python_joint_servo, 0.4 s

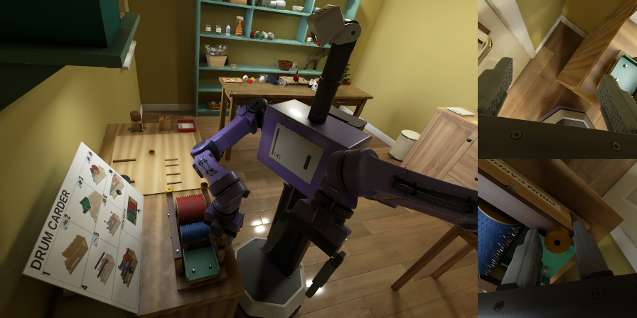R joints 66 1 120 83 -3 152 161, 472 58 108, -1 0 -100, -43 90 0, 36. L joints 152 65 54 121 69 94 23, 489 270 295, 50 1 -87, 3 -100 0, 94. Torso joints 763. Base. Camera 754 355 698, -58 -57 -58, -76 64 13
right.servo_j([1.156, 0.016, 2.096, 1.457, -0.044, 2.650, 2.812])
right.gripper.move(0.036)
left.servo_j([2.660, 1.143, 0.936, 2.104, 1.210, 1.644, 0.409])
left.gripper.move(0.094)
torso.move(0.763)
base.move(0.000, 0.000, 0.000)

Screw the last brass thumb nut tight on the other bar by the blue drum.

right.servo_j([1.278, 0.101, 2.085, 1.521, 0.055, 2.727, 2.685])
left.servo_j([2.659, 1.141, 0.937, 2.105, 1.211, 1.644, 0.411])
